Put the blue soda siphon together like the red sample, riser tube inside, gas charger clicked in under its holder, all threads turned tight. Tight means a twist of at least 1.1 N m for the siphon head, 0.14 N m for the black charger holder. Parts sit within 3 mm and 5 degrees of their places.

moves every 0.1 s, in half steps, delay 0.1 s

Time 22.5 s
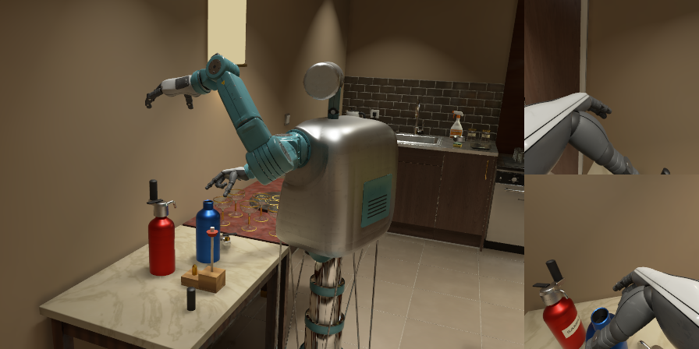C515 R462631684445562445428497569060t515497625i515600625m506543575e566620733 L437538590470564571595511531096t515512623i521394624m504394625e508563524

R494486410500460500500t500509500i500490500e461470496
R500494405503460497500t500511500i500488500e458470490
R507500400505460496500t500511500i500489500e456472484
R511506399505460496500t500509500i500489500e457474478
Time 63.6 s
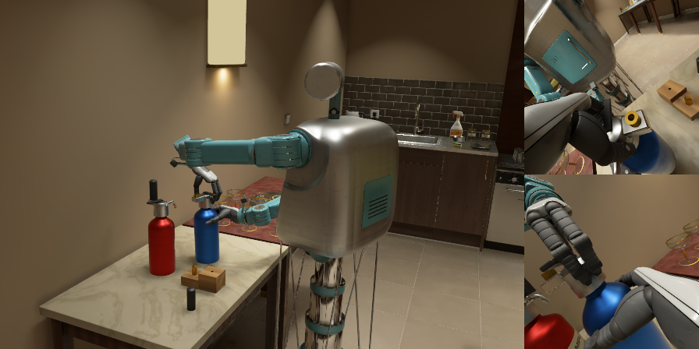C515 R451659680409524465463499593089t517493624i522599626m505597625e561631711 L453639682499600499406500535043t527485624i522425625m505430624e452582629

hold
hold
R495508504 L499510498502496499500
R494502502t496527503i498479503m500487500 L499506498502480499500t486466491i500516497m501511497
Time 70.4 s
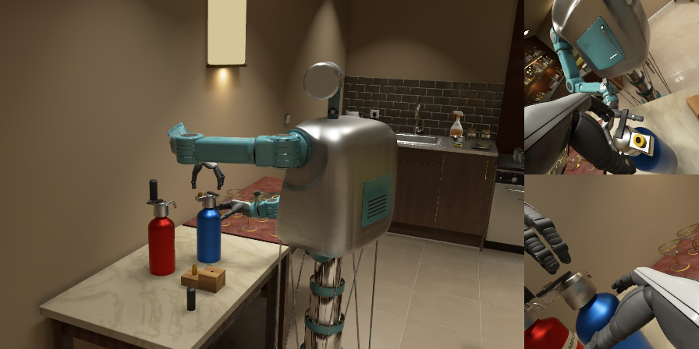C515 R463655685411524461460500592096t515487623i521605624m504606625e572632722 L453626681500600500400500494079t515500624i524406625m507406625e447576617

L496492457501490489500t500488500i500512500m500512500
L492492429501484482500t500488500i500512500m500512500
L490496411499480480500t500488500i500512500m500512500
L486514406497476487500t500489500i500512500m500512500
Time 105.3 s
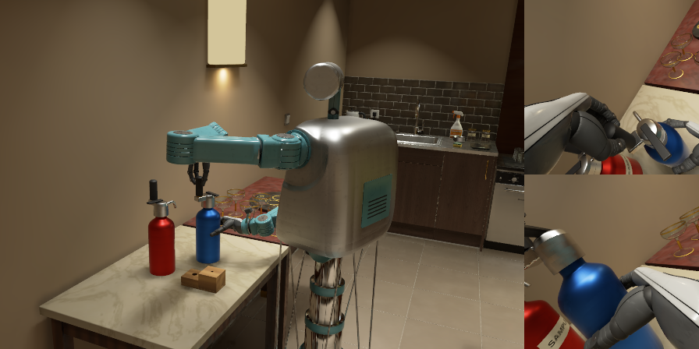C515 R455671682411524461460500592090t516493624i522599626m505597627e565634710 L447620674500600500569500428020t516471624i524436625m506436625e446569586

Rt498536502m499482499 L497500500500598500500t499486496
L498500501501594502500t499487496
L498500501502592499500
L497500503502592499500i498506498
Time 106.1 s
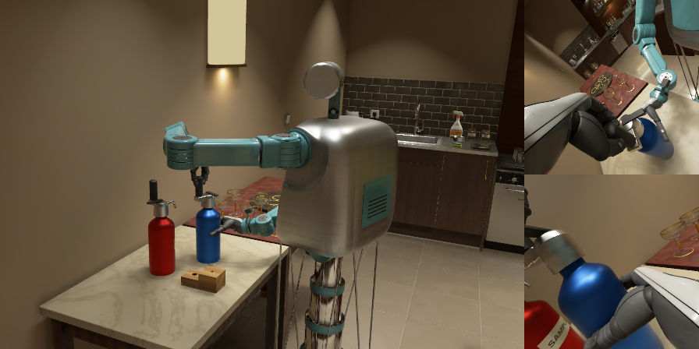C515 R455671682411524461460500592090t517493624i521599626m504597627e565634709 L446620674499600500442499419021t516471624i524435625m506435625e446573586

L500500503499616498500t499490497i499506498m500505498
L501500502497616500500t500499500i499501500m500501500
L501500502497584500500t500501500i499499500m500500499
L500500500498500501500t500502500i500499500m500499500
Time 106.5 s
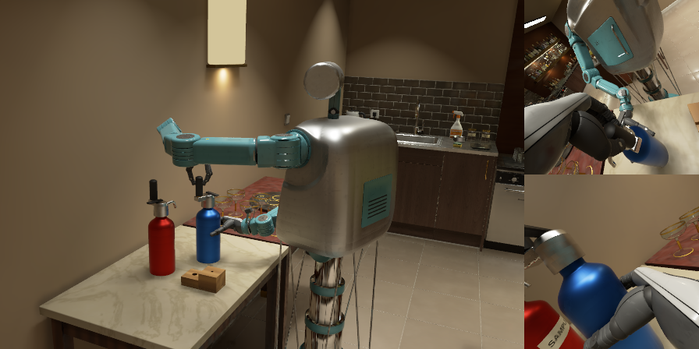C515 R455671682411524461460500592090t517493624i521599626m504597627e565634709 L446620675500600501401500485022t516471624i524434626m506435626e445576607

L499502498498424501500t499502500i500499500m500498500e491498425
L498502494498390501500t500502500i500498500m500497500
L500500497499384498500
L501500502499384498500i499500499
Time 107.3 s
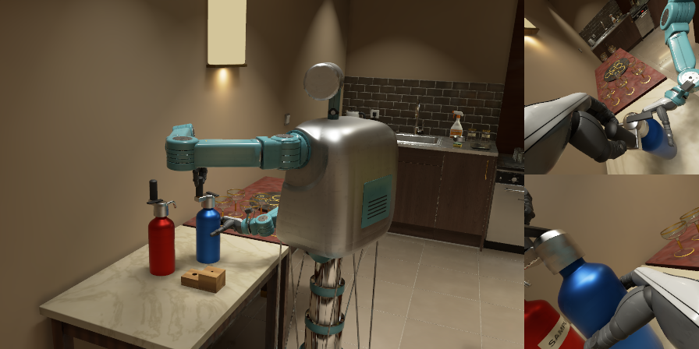C515 R455671682411524461460500591090t516493624i521599626m504597627e565634710 L446620674499600499485499401028t516474624i523431625m506431625e447573581

L504502502500408500500i501500500
L501500502500406500500e496506521
L498500504500398500500t500501500
L498500504503392500500
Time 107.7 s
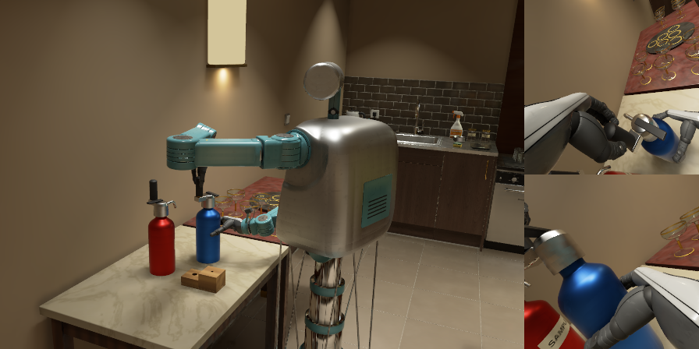C515 R455671682411524461460500591090t516493624i521599626m504597627e565634710 L447620674500600499549499413029t515475624i524431625m506431625e447572580

L500500503501388502500e488496587
L498500501500384500500t500497500i500502500m500504500e493488606
L498500501498384501500t500496500i500504500m500505500e500486615
L498500501498412501500t500496500e506486590
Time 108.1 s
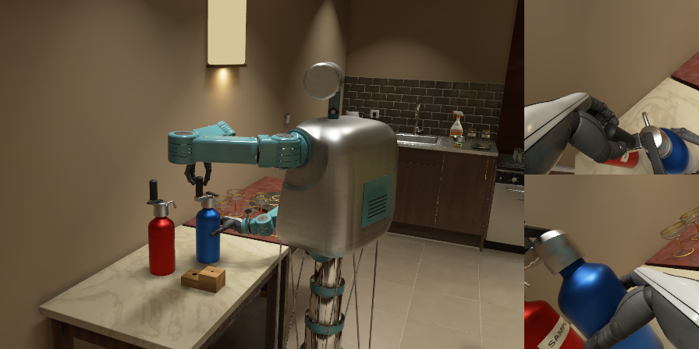C515 R455671682411524461460500592090t516493624i521599626m504597627e565634710 L447620674501600501597499475027t515474624i524432625m506433625e445571596

L498500501498494501500t500499500m500501500
L499502498499570498500t501485496i499505499m499508497
L499502496499606498500t503472489i498511496m499515493
L499500496500614500500t502469487i498513495m499515493e506500393
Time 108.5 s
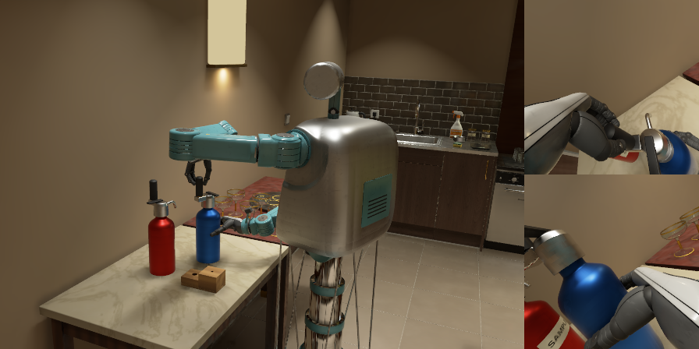C515 R455671683411524461460500592090t516493624i521599626m504597627e565634710 L447620675501600500595499468021t517471624i524436625m506435625e445570600

L499500498500614500500t500472489i498513496m500516493
L496498498500610500500t499474490i498512496m500515494
L494500499502604499500t499476491i498511497
L494500499502596499500t498478492i498510497m499512495
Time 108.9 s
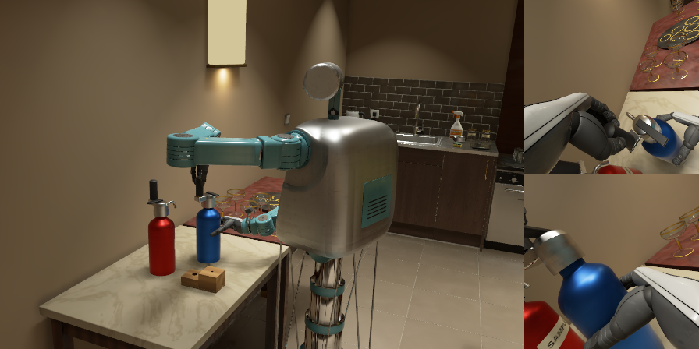C515 R455671683411524461460500592090t516493624i521599626m504597627e565634710 L447620674500600499544499410019t518470624i524437624m506435625e446571582

L494500499502592499500t497481494i498508498m500511496
L494500499502592499500t497483495i499507498m500510497e497502513
L494500499502596499500t497485495m500510496
L496500501502602499500t497486495i499506498m500510496
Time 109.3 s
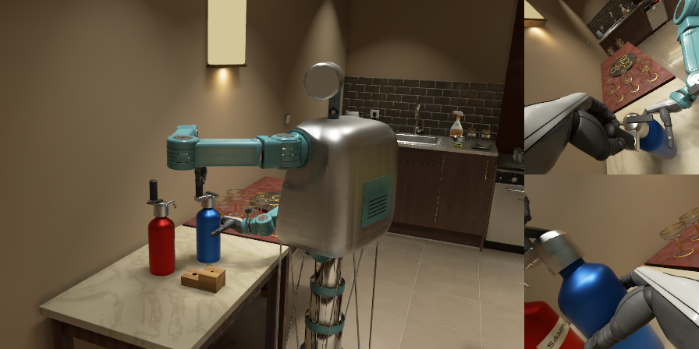C515 R455671683411524461460500592090t516493624i521599626m504597627e565634710 L447620674500600499479499402020t517470624i524436625m506435626e447572580

L497500503500610500500t497487496i499505499m500509497
L495500504500616500500t497488497
L495500504500618497500t498490498i499504499m500507498
L497500503500616497500t500497499i500501499m500502499
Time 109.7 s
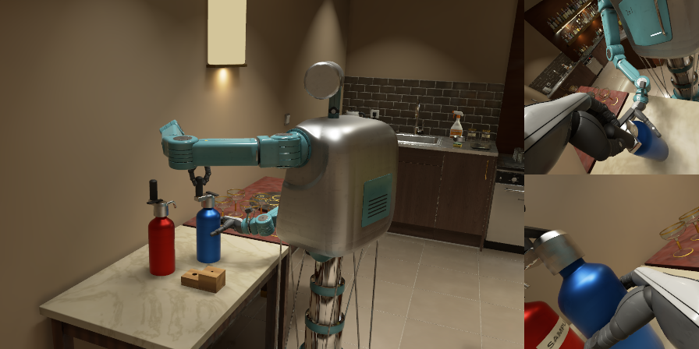C515 R455671683411524461460500592090t516493624i521599626m504597627e565633709 L446620674499600500416499445020t516471624i524436625m506435626e445575594

L498500504499594498500t501500500i500499500m500499500
L498500504500516500500t500501500i500499500e503494516
L497500500500436500500t499502500i500499500m500499500
L497500497500394500500t499502500i500498500m500498500
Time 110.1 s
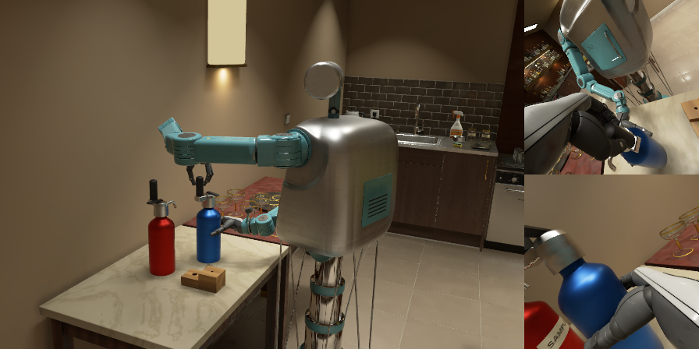C515 R455671683411524461460501592090t516493624i521599626m504597627e565634709 L446620675499600500402499479024t517472624i524434625m507433626e446575610

L499500498500396500500
L500498503502434499500m500499499
Li499501499
hold
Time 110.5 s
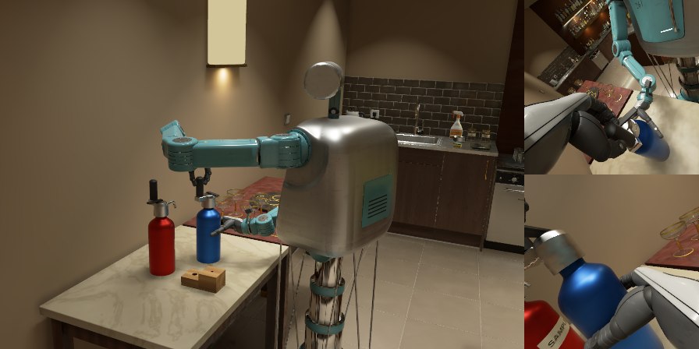C515 R455671682411524461460500592090t516493624i521599626m504597627e565634710 L446620674500600500430499429027t516474624i524432625m507431625e445576592

Lt500501500
Li500500501
L497502500500470500500e501488476
L497502500500426500500
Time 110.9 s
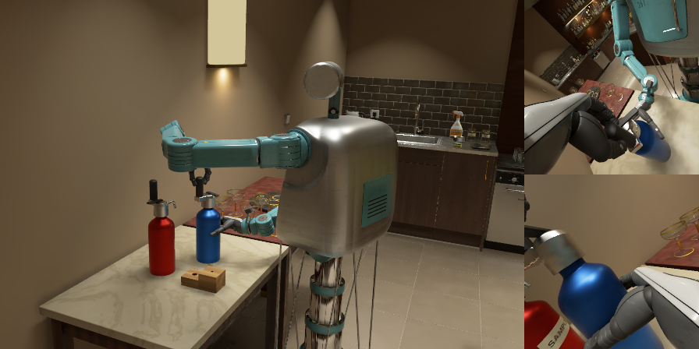C515 R455671683411524461460500592090t516493624i521599626m504597627e565634710 L446620674500600500431500427028t516474624i524432625m507430625e445576592

L502500499500402500500t499501500i500499500
L502498499502402499500
L501500502502406499500
L501500502500408500500
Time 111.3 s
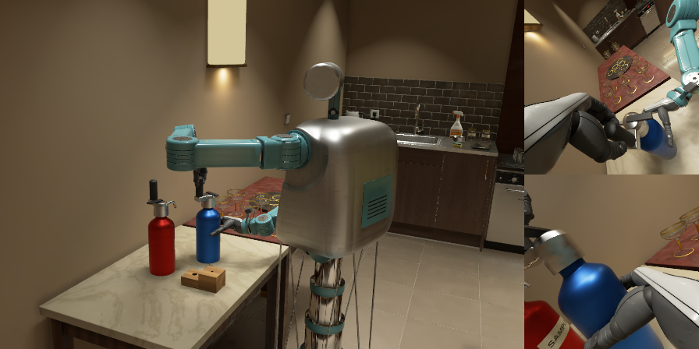C515 R455671683411524461460500592090t516493624i521599626m504597627e565634710 L446620674500600499490499401029t516475624i524431625m507430625e447573580

L501500502500408500500e500504503
L498500501500402500500e494520528
L498500504501392502500
L498500504501386502500t500495500i500505500m500505500
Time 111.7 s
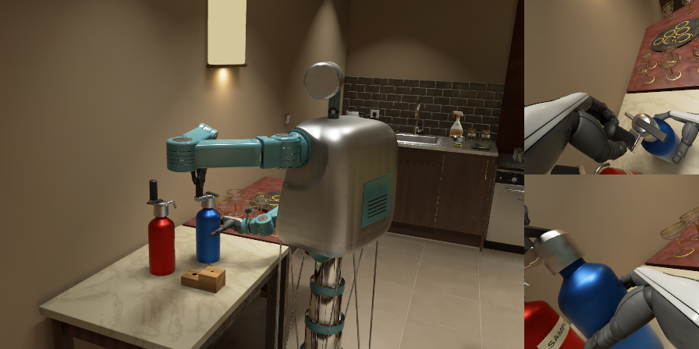C515 R455671683411524461460500592090t516493624i521599626m504597627e565634710 L447620674500600499555499416029t515475624i524431625m507430625e447573580

L498498504501386502500
L498500501500442500500m500505500
L498500501500528500500t501493498i499502499m500502499
L497502497499590498500t503481494i499507498m499507497
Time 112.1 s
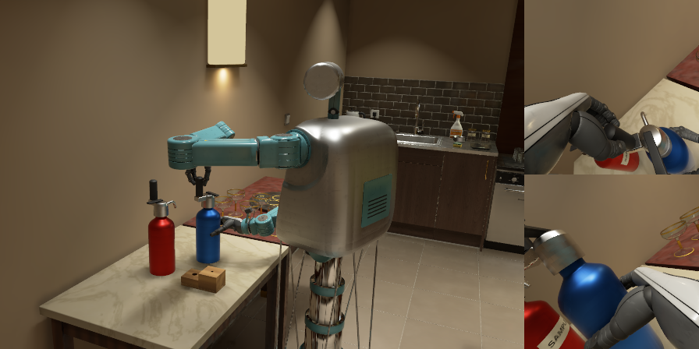C515 R455671683411524461460500591090t516493624i521599626m504597627e565634710 L447620675500600500590500456023t514473625i524435625m507435625e445575595

L497502497500612500500t503476492i499509497m499509496e512494413
L497500500500612500500t501477492i499511497
L496500501500604500500i498512496m500510496
L496500501502598499500t500479492i498511496m500509496
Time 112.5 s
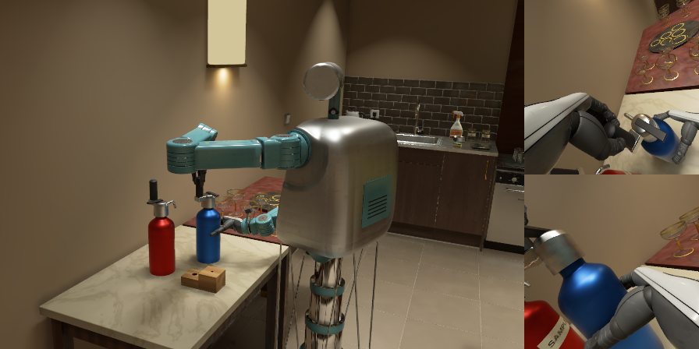C515 R455671682411524461460500592090t516493624i521599626m504597627e565634710 L447620674500600499535499406019t517470624i524436625m506435625e447574580

L496500501502596499500t499480493i498510497m500508497
L494500502502596499500t499482494i498509497
L494500502500602500500
L495500504500610500500t498483494m500507497
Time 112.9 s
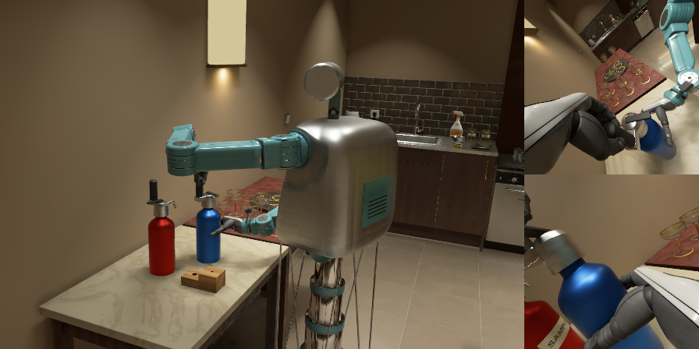C515 R455671682411524461460500592090t516493624i521599626m504597627e565634710 L446620674500600499468499405020t517470624i524435625m506435625e447576581

L497500503499616498500e491506594
L498500504500616497500t498486496i499508498m500506498
L498500504499616498500t500494498i500503499m500503499
L500500503499610498500t501501500i500499500m500501500
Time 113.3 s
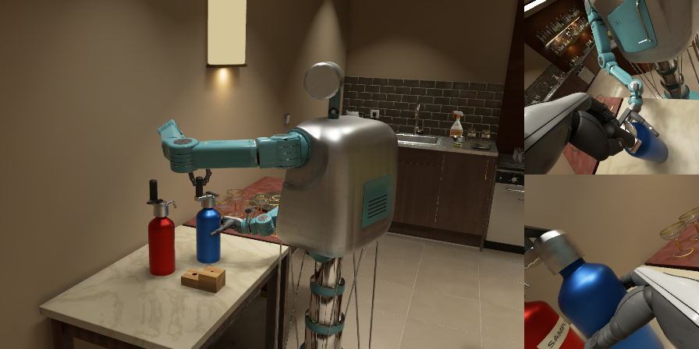C515 R455671683411524461460500592090t516493624i521599626m504597627e565634710 L446620674500600500409500457020t516470624i524435625m506434625e445578598

L498500501500544500500t501501500m500499500e504490546
L498500501500456500500t500502500i500499500m500499500
L497500497500402500500t499502500i500498500m500498500
L499500498500386500500m500498500
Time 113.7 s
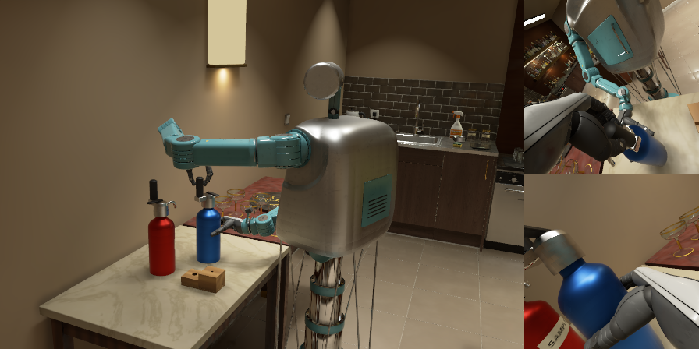C515 R455671682411524461460500592090t516493624i521599626m504597627e565634710 L446620674499600500406499466025t517472624i524432625m506433625e445577607

L498500501500384500500t500501500
L500498503502384499500i499500500e509484406
L500498500502390499500m500501500
L503498500502400499500t500502500
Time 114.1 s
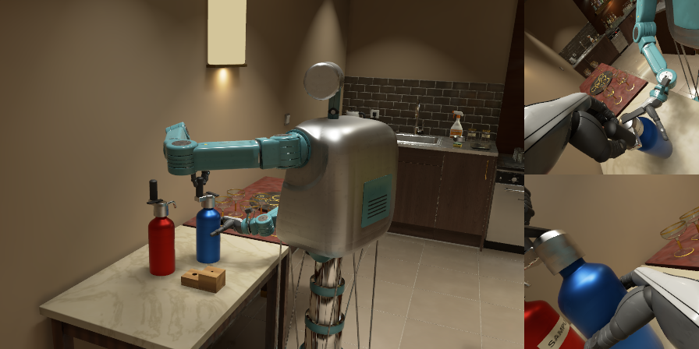C515 R455671682411524461460500592090t516493624i521599626m504597627e565634710 L446620674499600499460499408027t517473624i524431625m506431625e446577586

L501500502502404499500t499502500i500501500
L501500502502404499500m500499500
L501500502502402499500i501500500e498508507
L500500503503396500500
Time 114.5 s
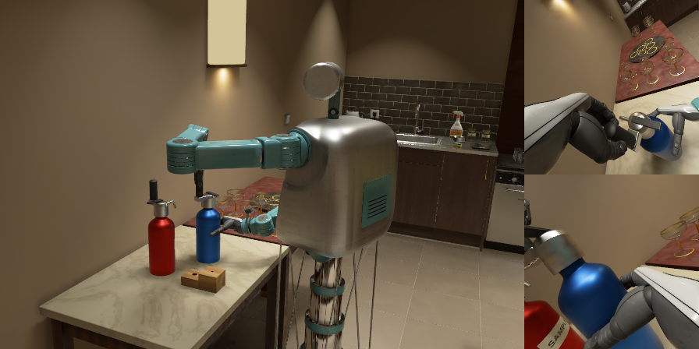C515 R455671683411524461460500592090t516493624i521599626m504597627e565634710 L446620674500600499528499404028t516475624i523432625m506432625e447574578

L498502504501390502500t499499500i500502500m501502500
L498500504500386500500t499497500i500505500m501504500
L498500501500398500500m500504500
L498500501498474501500t500497501m500503500e497496525
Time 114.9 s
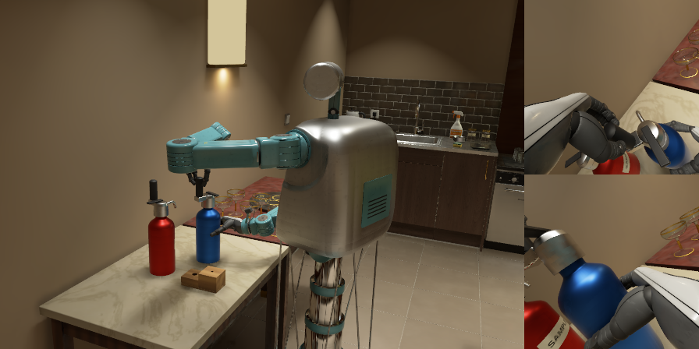C515 R455671683411524461460500592090t516493624i521599626m504597627e565634710 L447620674501600500587500451025t515474624i524434625m507433625e445576590

L499502498498558501500t500495499i499503499m500503499
L499502496500604500500t502481494i498509497m500509496
L497502497500614500500t502469487i498515494m499515493
L497500500500608500500t501472489i498515495m499514494
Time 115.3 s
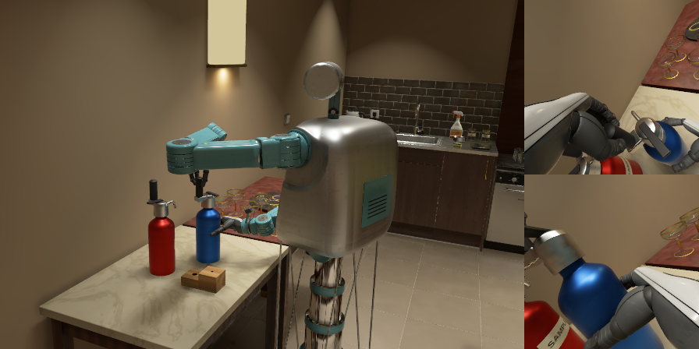C515 R455671683411524461460500592090t516493624i521599626m504597627e565634710 L447620674500600499562500422020t517471624i524436625m507435625e446576586

L496500501502602499500t500475490
L494500499502598499500t500476491i498513496m500513495
L493500498502596499500t500479492i498512496m500512495
L494500499502598499500t499482494i498510497m500510496e492504538
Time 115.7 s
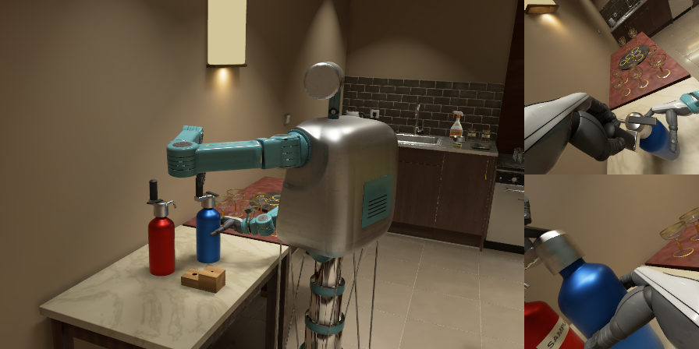C515 R455671683411524461460500592090t516493624i521599626m504597627e565634710 L447620674499600499495499400019t517470624i525436625m506435625e447577579

L496500501499606498500t498485495i498509497m499508497
L497498503500600500500t498487496i498508498
L497498503502562499500i498507498m500507497
Lt498487496
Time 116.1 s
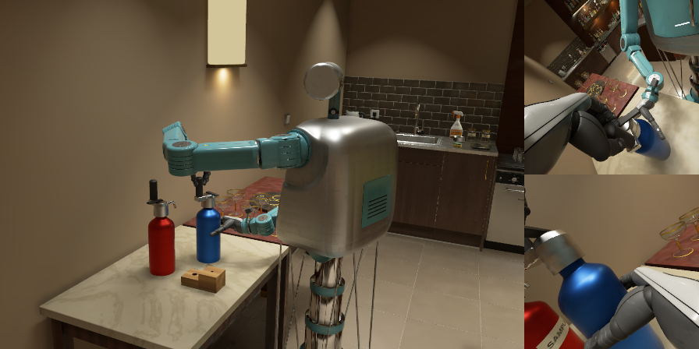C515 R455671683411524461460500592090t516493624i521599626m504597627e565634710 L446620674499600500433499426020t517471624i524436625m506435625e445578589

Lt498486496i499508498
Lt499484495i499509497m500509497
L497498503500502500500t499483494i498510497
L497500503500532500500
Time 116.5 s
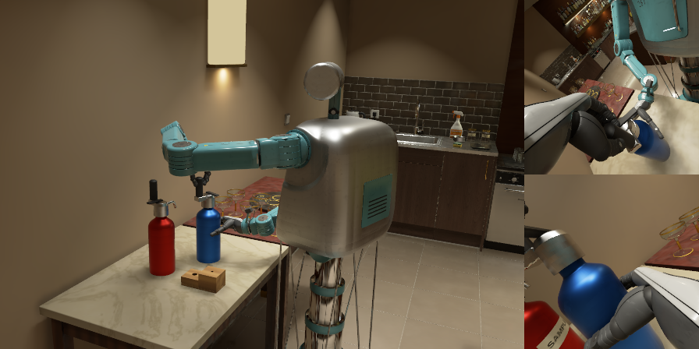C515 R455671683411524461460500592090t516493624i521599626m504597627e565634710 L446620674500600500430500428020t516470624i524436625m507434625e445579591

L496500501500576500500t499485495i498508498
L495500504499606498500t499493498i500504499m500504499e504496607
L497500505499612498500t500501500i501500500m500499500
L498498504500550500500t500501500i500499500
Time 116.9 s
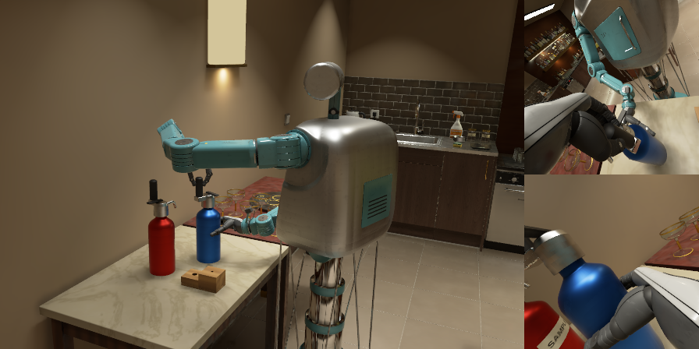C515 R455671683411524461460500592090t516493624i521599626m504597627e565634710 L446620674500600500403500475021t516471624i524436625m507434625e445579604

L498500501500464500500t500502500i500499500m500498500
L497500497500406500500t499502500i500498500m500498500e490498408
L497500497502388499500
L498500501502384499500i499500499
